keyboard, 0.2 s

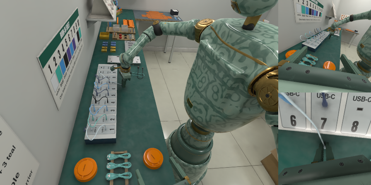R -54 694 849, -7 100 -7, -41 3 91, 9. L 96 491 199, -36 21 91, 93 1 37, 110. Base. Camera 717, 6 66 75, 100 -9 0

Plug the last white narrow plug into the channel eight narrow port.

R> a1 r24 w6 k1 e3 j7 x9
